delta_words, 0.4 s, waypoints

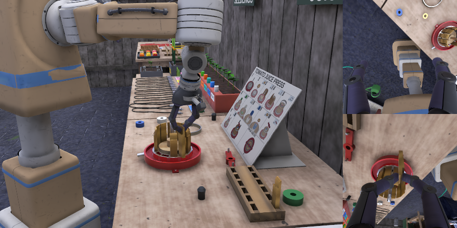R 25 357 954, -14 95 27, -90 -1 -43, 0, tips 0 -8 145, 0 9 146. L -263 112 1335, 0 100 0, 76 0 -65, 126, tips 0 75 146, 0 -74 147. Base. Camera 533, -1 31 95, 100 2 0

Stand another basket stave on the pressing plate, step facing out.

R left 75 down 7 away 83 ccw 8 tipleft 1 close 1t500519490i500472484 L right 0 tipaway 0
